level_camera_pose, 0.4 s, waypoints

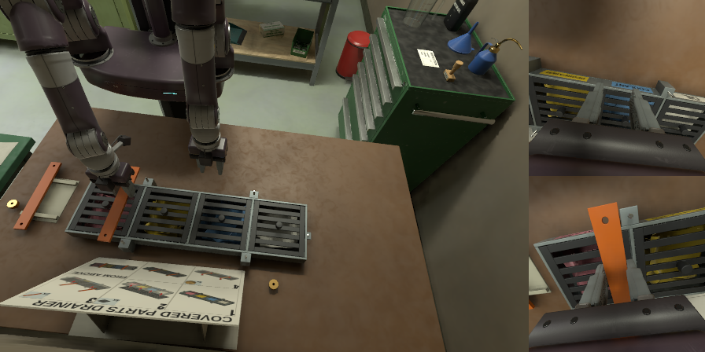R -352 714 373, 0 100 0, 100 0 -9, 32. L -103 672 439, 0 100 0, 100 0 -9, 42. Base. Camera 812, 7 85 53, 100 -8 0
R412678343500600500600500491032 L474668360500600500600500491042 B500500500

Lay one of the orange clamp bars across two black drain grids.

R414679343500600500600500491022
